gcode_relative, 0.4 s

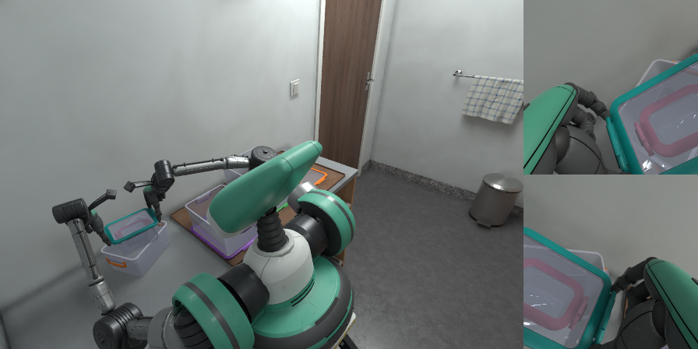R 581 81 228, 1 15 -99, 99 -11 0, 46, tips 14 5 125, 14 88 127, 6 45 63, -10 43 56, -22 42 51. L 602 248 225, -2 -16 -99, -99 11 0, 47, tips 13 -3 124, 15 -85 125, 6 -45 62, -10 -43 56, -22 -42 50. Base. Camera -277 349 866, 61 -58 -54, -71 -70 -6

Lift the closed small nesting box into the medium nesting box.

T1 G91 G1 X29.3 Y-3.2 Z-5.3 A0.2 B0.2 C7.3 S31.1
T2 G91 G1 X6.7 Y-2.4 Z-4.6 A0.1 B0.1 C7.8 S31.4
